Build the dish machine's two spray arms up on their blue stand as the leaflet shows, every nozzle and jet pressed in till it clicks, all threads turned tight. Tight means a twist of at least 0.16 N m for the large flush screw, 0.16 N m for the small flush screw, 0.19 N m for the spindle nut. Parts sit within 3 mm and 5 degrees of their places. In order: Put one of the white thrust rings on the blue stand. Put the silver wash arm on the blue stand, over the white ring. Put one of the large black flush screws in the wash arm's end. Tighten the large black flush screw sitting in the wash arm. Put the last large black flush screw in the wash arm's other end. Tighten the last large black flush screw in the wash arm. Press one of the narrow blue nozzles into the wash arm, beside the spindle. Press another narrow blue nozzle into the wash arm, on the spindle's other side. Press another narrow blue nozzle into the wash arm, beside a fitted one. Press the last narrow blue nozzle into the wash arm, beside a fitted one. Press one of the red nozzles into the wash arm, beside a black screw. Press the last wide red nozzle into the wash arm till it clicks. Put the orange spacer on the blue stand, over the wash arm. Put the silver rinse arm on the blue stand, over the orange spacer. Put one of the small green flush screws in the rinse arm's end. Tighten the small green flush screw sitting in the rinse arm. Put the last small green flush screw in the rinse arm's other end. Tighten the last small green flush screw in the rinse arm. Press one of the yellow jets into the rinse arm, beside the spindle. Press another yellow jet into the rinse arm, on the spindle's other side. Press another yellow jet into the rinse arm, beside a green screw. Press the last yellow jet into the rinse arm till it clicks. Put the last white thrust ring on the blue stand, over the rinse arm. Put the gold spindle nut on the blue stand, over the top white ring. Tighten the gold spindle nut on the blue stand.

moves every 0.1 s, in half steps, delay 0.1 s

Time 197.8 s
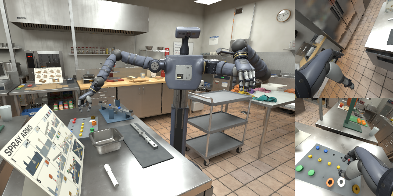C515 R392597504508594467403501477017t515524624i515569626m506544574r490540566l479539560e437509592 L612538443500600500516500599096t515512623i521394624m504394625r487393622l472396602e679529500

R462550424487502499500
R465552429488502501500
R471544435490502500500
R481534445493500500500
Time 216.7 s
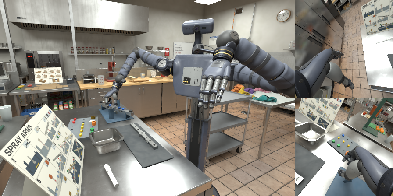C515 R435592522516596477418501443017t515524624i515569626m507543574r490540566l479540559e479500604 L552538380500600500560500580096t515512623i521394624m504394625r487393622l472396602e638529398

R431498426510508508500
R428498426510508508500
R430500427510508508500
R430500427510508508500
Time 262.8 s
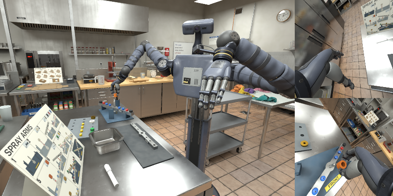C515 R436581572500600500417500555021t515528624i523565625m506563625r490542556l478542551e496483609 L552538379500600500560500580096t515512623i521394624m504394625r487393622l472396602e638529398

R487518495498500504500
R489520495
R494520499
R500522500
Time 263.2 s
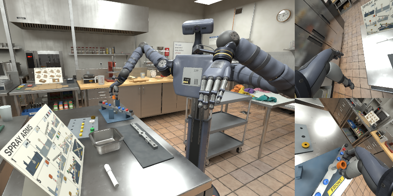C515 R433585571499600499417500555021t515528624i523565625m506563625r490542556l478542551e493487609 L552538379500600500560500580096t515512623i521394624m504394625r487393622l472396602e638529398

R502522499
R500522500
R500522500
R500526500
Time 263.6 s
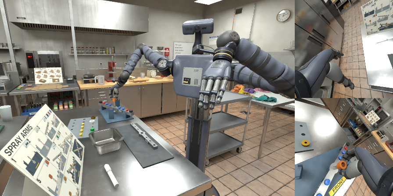C515 R433590571498600499417499555021t515528624i523565625m506563625r490542556l478542551e490489609 L552538379500600500560500580096t515512623i521394624m504394625r487393622l472396602e638529398

R501532502
R501538502
R502542499
R502538499
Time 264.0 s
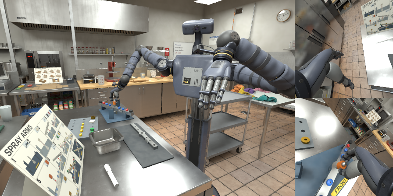C515 R433599571498600499417499555021t515528624i523565625m506563625r490542556l478542551e486494608 L552538379500600500560500580096t515512623i521394624m504394625r487393622l472396602e638529398

R500528500
R500514500
hold
R503500500
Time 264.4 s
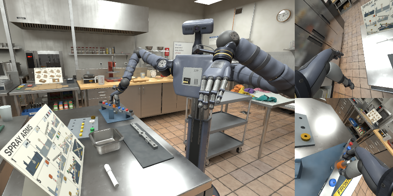C515 R433602571498600499417499555021t515528624i523565625m506563625r490542556l478542551e483497607 L552538379500600500560500580096t515512623i521394624m504394625r487393622l472396602e638529398

hold
Rt501510498i499493499m500497499
R500500500t500503499i500498499m500499499
R500500500500502500500t500499500i500501500m500501500
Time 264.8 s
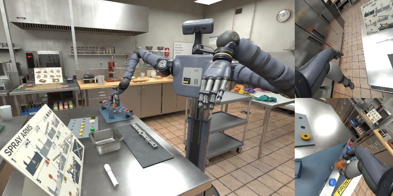C515 R434602571498600499417499555022t515527624i524565625m506563625r490542556l478542551e483497607 L552538379500600500560500580096t515512623i521394624m504394625r487393622l472396602e638529398

Rt500498500i500502500m500502500
R500500500500504500500t500497500i500503500m500503500
Rt500496500i500504500m500504500
R500496500500502500500t500493500i500508500m500510500r500500503l500498504
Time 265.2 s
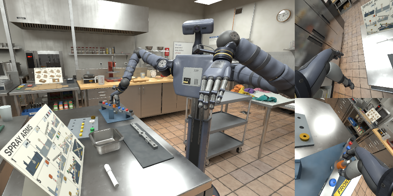C515 R434602571498600499418499557028t515524624i524568625m506566625r490542556l478542551e483497607 L552538379500600500560500580096t515512623i521394624m504394625r487393622l472396602e638529398

R500480500i500506500r500499504l500499503
R500458500500498500500r500498507l501498506
R500440500r500499504l500499503
R500430500500496500500r500501504
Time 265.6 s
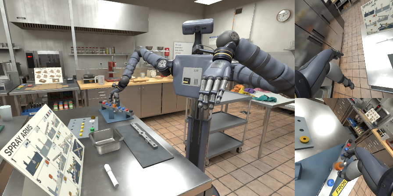C515 R433592571498600499417499556041t515519624i524574625m506575625r490541562l478539556e487492608 L552538379500600500560500580096t515512623i521394624m504394625r487393622l472396602e638529398

R500432500r500500502l500500502
R500444500500498500500r500500502
R500468500
Rr500499501l500500502
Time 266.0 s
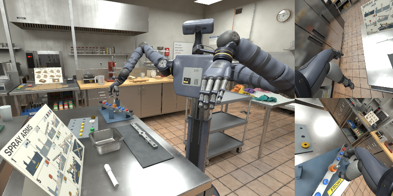C515 R434582571498600499417499555041t515518624i524574625m506575625r490541565l478539558e494485609 L552538379500600500560500580096t515512623i521394624m504394625r487393622l472396602e638529398

Rr500499501
hold
R500498500r500500501l501500501
R500490500e501492502 L500490500e500490500
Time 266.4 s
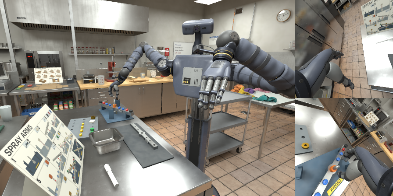C515 R433582571498600499417499555041t515518624i524574625m506575625r490540566l479539560e494485609 L552538379500600500560500580096t515512623i521394624m504394625r487393622l472396602e638529398

R500474500e501476502 L500476500e500474500
R500460500e503462500 L500460500e500462500
R500450500e508456501 L501450502e497458500
R500458500e504462502 L501458502e497462500
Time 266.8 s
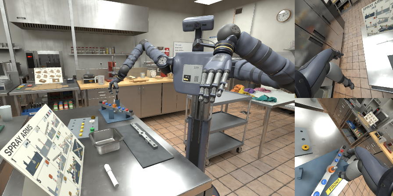C515 R433574571498600499417499555041t515518624i524574625m506575625r490540566l479539560e495478609 L552530379500600500560500580096t515512623i521394624m504394625r487393622l472396602e637521398

R500464500e501464502 L500464500e500464500
R500466500e500464500 L500466500e500466500
R500464500e501464502 L500464500e500466500
R502464499e500462500 L500464500e500464500
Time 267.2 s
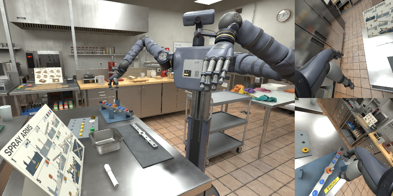C515 R433566571498600499417499555041t515518624i524574625m506575625r490540566l479539560e496470610 L552522379500600500560500580096t515512623i521394624m504394625r487393622l472396602e637514398

R502468499e497464500 L500468500e503466500
R500480500e493472500 L500480500e506472501
Re494488502
hold
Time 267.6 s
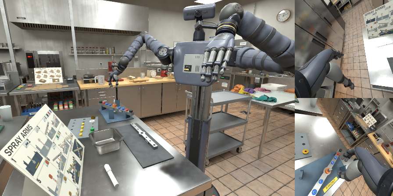C515 R433562571498600499417499555041t515518624i524574625m506575625r490540566l479539560e494465609 L552517379500600500560500580096t515512623i521394624m504394625r487393622l472396602e638508398

hold
L502498499
hold
R502498486500496500500t500495500i500506500m500505500
R502500462500490500500
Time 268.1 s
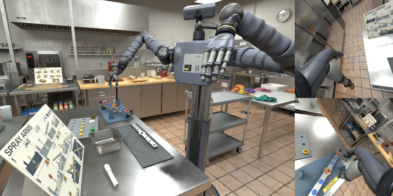C515 R434562570498600499416499554043t515518624i524575625m506576625r490540566l479539560e494465609 L552517379500600500560500580096t515512623i521394624m504394625r487393622l472396602e638508398

R502500433500482500500
R501500411500478500500i500501500
R499500398500476500500
R499500393500474500500
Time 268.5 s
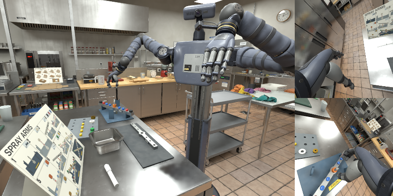C515 R434561555498600499410499543051t515514624i524580625m506580625r490540566l479539560e485472607 L552517379500600500560500580096t515512623i521394624m504394625r487393622l472396602e638508398

R502500394500474500500
R506500393500474500500
R512504394500474500500
R517508395500474500500
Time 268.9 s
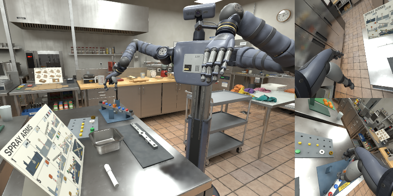C515 R436562529499600499402499522051t515514624i524580625m506580625r490540566l479539560e472488600 L552517379500600500560500580096t515512623i521394624m504394625r487393622l472396602e638508398

R521518397500474500500
R528528400499476498500
R534538405499476498500
R537546410500476500500
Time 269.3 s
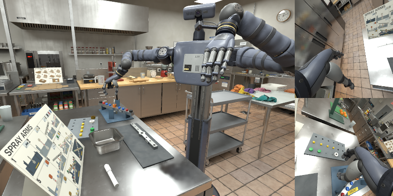C515 R443568507500600499400500503051t515514624i524579625m506580625r490540566l479539560e463511588 L552517379500600500560500580096t515512623i521394624m504394625r487393622l472396602e638508398

R541550415501478502500
R547554421498478501500e490576434
R554556428498478501500
R562556435500476500500
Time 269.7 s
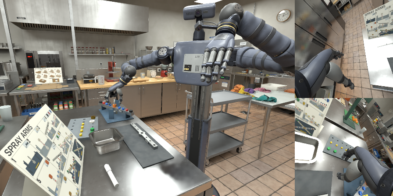C515 R452578492500600499401500488051t515514624i524579625m506580625r490540566l479539560e461530573 L552517379500600500560500580096t515512623i521394624m504394625r487393622l472396602e638508398

R571556445500476500500
R580556457500478500500
R586556469500478500500
R589556481500478500500
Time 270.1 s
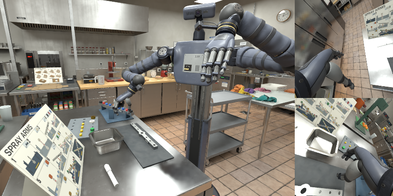C515 R469590481500600500404500471051t515514624i524579625m506580625r490540566l479539560e464543564 L552517379500600500560500580096t515512623i521394624m504394625r487393622l472396602e638508398

R591556490500478500500e521540481
R590554496500478500500
R581548497499480498500
R569542501499484498500
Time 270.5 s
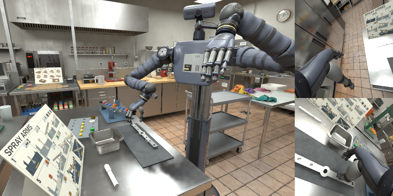C515 R488602480499600500411500455051t515514624i524579625m506580625r490540566l479539560e470552560 L552517379500600500560500580096t515512623i521394624m504394625r487393622l472396602e638508398

R546528502500488500500
R521512502
hold
hold
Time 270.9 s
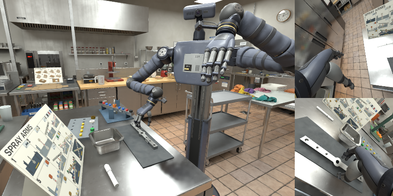C515 R497607480500600500414500449051t515514624i524579625m506580625r490540566l479539560e472555560 L552517379500600500560500580096t515512623i521394624m504394625r487393622l472396602e638508398

hold
R489512488
R482524478
R483534475
R486538480500502500500
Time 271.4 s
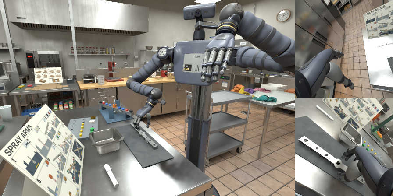C515 R494612476500600500414500449051t515514624i524579625m506580625r490540566l479539560e473556558 L552517379500600500560500580096t515512623i521394624m504394625r487393622l472396602e638508398

R491536491e503506493
R498530497
R500516500
hold
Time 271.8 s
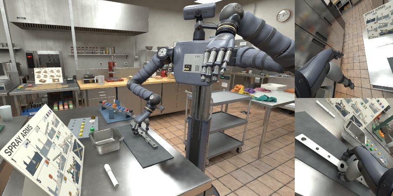C515 R493618475500600500413500450051t515514624i524579625m506580625r490540566l479539560e474557557 L552517379500600500560500580096t515512623i521394624m504394625r487393622l472396602e638508398

hold
hold
Rt500506500i500495500m500495500
hold
Ri500495500
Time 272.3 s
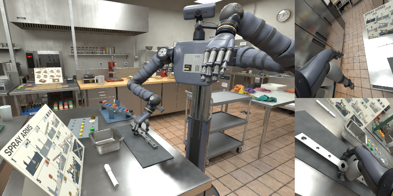C515 R493618475500600500413500450044t515517624i524576625m506576625r490540566l479539560e474557557 L552517379500600500560500580096t515512623i521394624m504394625r487393622l472396602e638508398

Rt500499500i500495500m500495500
Ri500495500m500495500
Rt500499500i500495500
Ri500495500m500495500
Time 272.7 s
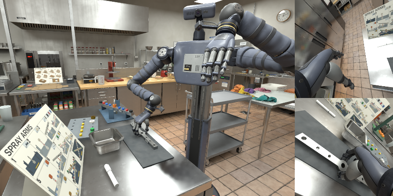C515 R493618475500600500413500450039t515517624i524570625m506571625r490540566l479539560e474557557 L552517379500600500560500580096t515512623i521394624m504394625r487393622l472396602e638508398

Ri500495500m500495500
Ri500495500
Ri500495500m501495500
Rt501507499i500497499m500498499
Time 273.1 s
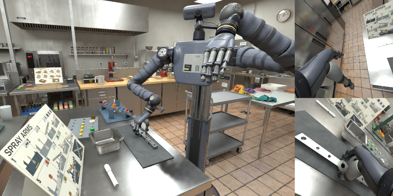C515 R493618475500600500413500450035t515516624i524565626m506566626r490540566l479539560e474557557 L552517379500600500560500580096t515512623i521394624m504394625r487393622l472396602e638508398

Rt502521496i499491497m500492497r500500497l500500498
Rt503534491i498486495m499487494
R500500500t504537488i497483494m499485493r500500497l501500497
Rt503533490m499485494r500500497l501500497
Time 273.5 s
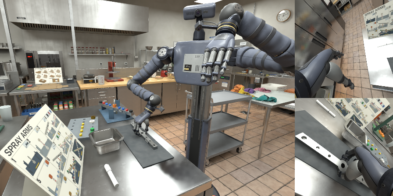C515 R493618475500600500413500450030t515520624i524565625m506565625r490540563l479539558e474557557 L552517379500600500560500580096t515512623i521394624m504394625r487393622l472396602e638508398

Rt502525494i498486496m500488496r500500497
Rr500500497l500500498
Rr500500497l500500498
Rt502526493l500500498
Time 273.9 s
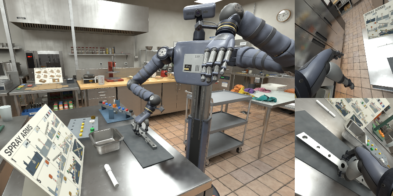C515 R493618475500600500413500450030t515520624i524565625m506565625r490540560l479540555e474557557 L552517379500600500560500580096t515512623i521394624m504394625r487393622l472396602e638508398

R500486500r500501497l500501498
R500460500
R483436500t502528492i497485495m500487494l500501498
R454426500500504500500t503531491i497483495m500486494r499501499
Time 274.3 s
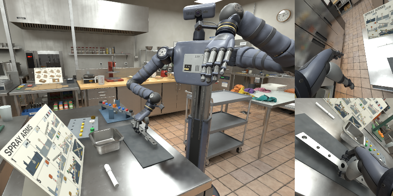C515 R490609475500600500413500450030t515520624i524565626m506565625r490541557l479541552e472555557 L552517379500600500560500580096t515512623i521394624m504394625r487393622l472396602e638508398

R427428504500508500500t503534489i497482494m499484493r499501499e463450516
R412434507500510500500t504536488i497481493m499484492l500501499e464444522
R407438514500510500500r500501499e470442531
R407440521500510500500e475440537
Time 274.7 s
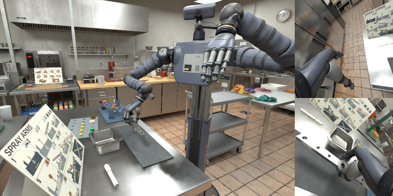C515 R473596476500600500410500456030t515520624i524565626m506564625r490542557l478542551e464544562 L552517379500600500560500580096t515512623i521394624m504394625r487393622l472396602e638508398

R415442535500512500500e479436547
R422444552500512500500
R429450566498510501500
R436458579498510501500
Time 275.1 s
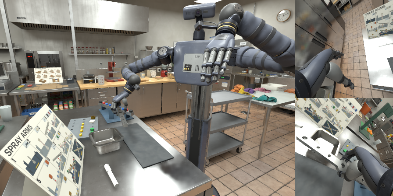C515 R453584488500600499407499465030t515520624i524565626m506564625r490542556l478542551e461529575 L552517379500600500560500580096t515512623i521394624m504394625r487393622l472396602e638508398

R444470591500512500500
R450484596500512500500
R455492600500512500500
R462496602500512500500
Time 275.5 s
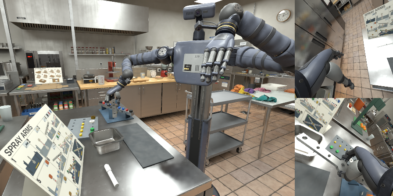C515 R443581506500600499404500472030t515520624i524565626m506564625r490542556l478542551e464508591 L552517379500600500560500580096t515512623i521394624m504394625r487393622l472396602e638508398

R468498605500512500500
R472498607501512502500
R478498608503512500500e541414530
R486498610502512499500e544424525
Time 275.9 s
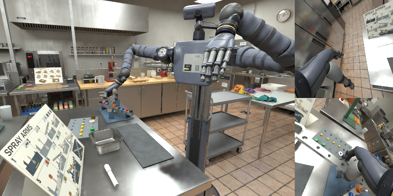C515 R435581532500600500402500482030t515520624i524565626m506564625r490542556l478542551e472486600 L552517379500600500560500580096t515512623i521394624m504394625r487393622l472396602e638508398

R492496611500512500500
R497496612500512500500
R501498609500512500500
R502498608500512500500
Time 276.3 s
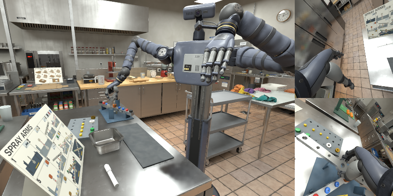C515 R434581554500600499401500490030t515520624i524565626m506564625r490542556l478542551e482473604 L552517379500600500560500580096t515512623i521394624m504394625r487393622l472396602e638508398

R501498599502512499500
R501498585502510499500
R500498556500506500500
R500498524
